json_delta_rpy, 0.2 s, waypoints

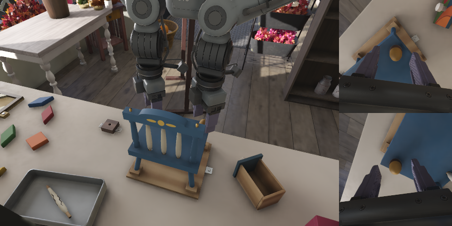R 387 -70 156, 0 0 -100, 76 65 0, 60. L 387 84 156, 0 0 -100, 76 65 0, 60. Base. Camera 830 139 587, -69 -25 -68, -33 94 -1

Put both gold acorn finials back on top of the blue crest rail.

{"right": {"position": {"x": 0.0, "y": 0.0, "z": -13.0}, "rotation": {"roll": 0.1, "pitch": -0.1, "yaw": 0.0}}, "left": {"position": {"x": 0.0, "y": 0.0, "z": -13.0}, "rotation": {"roll": -0.2, "pitch": -0.1, "yaw": -0.1}}, "base": {"forward": 0.0, "left": 0.1, "turn_left": 0.0}}
